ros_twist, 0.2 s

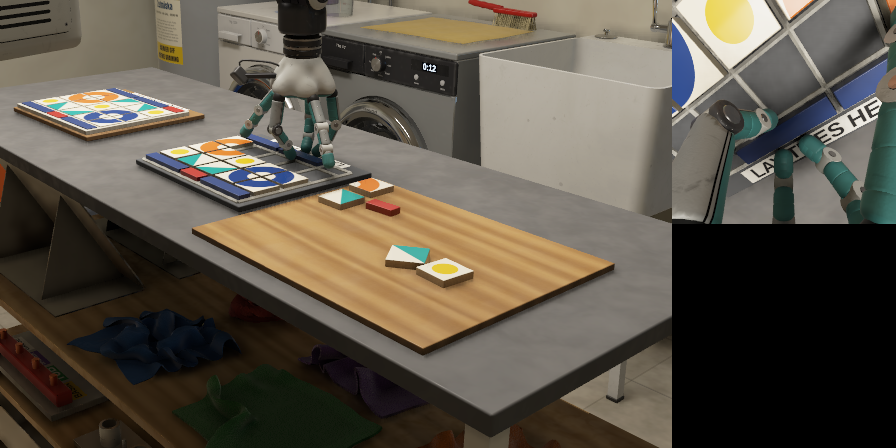R 702 2 32, 0 0 -100, 96 -30 0, 28, tips 0 -22 147, 107 -35 134, 13 18 147, -13 18 147, -107 -35 134. Base. Camera -452 -782 436, 79 49 -36, 53 -85 1

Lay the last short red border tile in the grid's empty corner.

twist: {linear: {x: 0.000, y: 0.000, z: 0.025}, angular: {x: 0.00, y: 0.00, z: 0.00}}
gripper: {position: 0.029}
thumb: {thumb_x: 0.000, thumb_y: 0.000, thumb_z: 0.000}
index: {index_x: 0.009, index_y: -0.001, index_z: -0.005}
middle: {middle_x: 0.000, middle_y: 0.000, middle_z: 0.000}
ring: {ring_x: 0.000, ring_y: 0.000, ring_z: 0.000}
little: {little_x: -0.007, little_y: -0.001, little_z: -0.009}
cmd_vel: {linear: {x: 0.000, y: 0.000}, angular: {z: 0.00}}
